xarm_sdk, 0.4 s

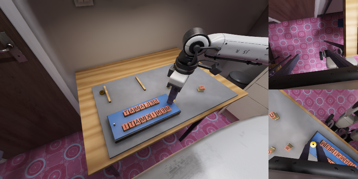R 344 -317 69, 0 0 -100, -48 88 0, 25. L 350 330 140, 0 0 -100, 0 -100 0, 128. Base. Head -25 47. Camera 142 -34 458, 62 -29 -73, -42 -91 0
right.set_servo_cartesian([344.1, -316.5, 69.2, 179.8, -0.1, -151.4])
right.set_gripper_position(168)
left.set_servo_cartesian([350.3, 330.0, 139.9, 179.9, 0.1, 0.3])
left.set_gripper_position(850)
base.move(0.0, 0.0, 0.0)
head.move(-25.1, 47.0)

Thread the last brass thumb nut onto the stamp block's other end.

right.set_servo_cartesian([344.2, -316.6, 61.9, 179.9, -0.1, -151.4])
right.set_gripper_position(8)
left.set_servo_cartesian([350.3, 330.2, 139.9, 179.9, 0.1, 0.3])
head.move(-25.0, 47.0)
